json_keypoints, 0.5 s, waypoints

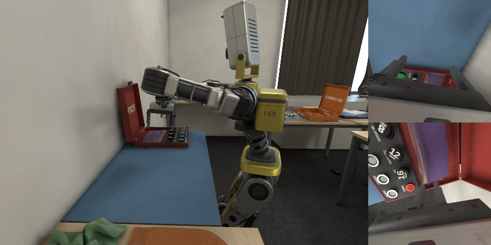R 571 -209 126, 19 7 -98, 92 33 21, 22. L 424 113 162, 10 3 -99, 94 32 10, 110. Base. Camera -39 959 466, 36 -89 -28, -93 -37 0
{"right": {"points": [547.4, -217.4, 243.5, 551.5, -216.1, 121.8, 590.1, -202.4, 130.4]}, "left": {"points": [412.4, 109.3, 281.0, 485.5, 133.6, 168.3, 363.4, 91.4, 154.9]}, "base": [0.0, 0.0, 0.000]}

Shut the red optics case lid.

{"right": {"points": [547.3, -217.4, 243.6, 551.4, -216.2, 121.9, 590.0, -202.5, 130.5]}, "left": {"points": [313.2, 285.4, 291.4, 376.7, 301.8, 171.7, 251.0, 268.9, 171.1]}}
